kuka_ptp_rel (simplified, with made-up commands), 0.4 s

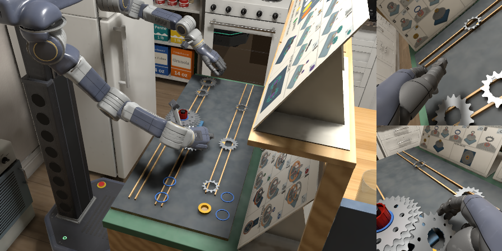R joints -29 37 58 73 21 -103 -37, 494 -67 46, -40 53 -75, 82 57 -4, 82, tips 15 -1 125, 24 96 125, 6 96 125, -10 40 63, -21 40 57. L joints 96 62 -103 107 48 -51 20, 438 367 55, 2 0 -100, -100 0 -2, 0, tips 64 -96 79, 23 -80 105, 5 -84 111, -14 -78 106, -32 -68 91. Torso joints 662. Base. Camera 780 -1077 899, -23 76 -61, 95 30 3

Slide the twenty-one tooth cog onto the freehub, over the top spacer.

R: PTP_REL {A1 0.43, A2 0.53, A3 -0.30, A4 0.31, A5 -0.23, A6 -0.74, A7 0.34}
R: GRIP(67.2)
R: SET_thumb({thumb_x 0.0, thumb_y 1.1, thumb_z 0.1})
R: SET_index({index_x -0.7, index_y -2.1, index_z 0.2})
R: SET_middle({middle_x -0.1, middle_y -1.7, middle_z 0.0})
R: SET_ring({ring_x 0.1, ring_y 0.4, ring_z -4.1})
R: SET_little({little_x -0.4, little_y -0.1, little_z -1.6})
